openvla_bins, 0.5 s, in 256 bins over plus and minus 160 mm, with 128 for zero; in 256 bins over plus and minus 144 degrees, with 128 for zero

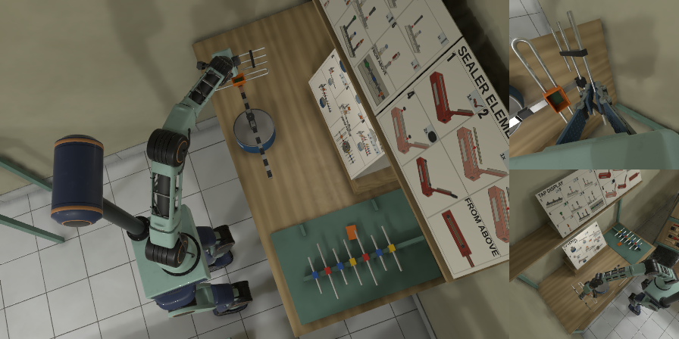R -87 -411 1786, 9 -34 94, -30 -91 -30, 6. Base. Camera 1782, -11 -31 -94

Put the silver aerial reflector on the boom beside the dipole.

128 128 128 128 128 128 54 128 128 128
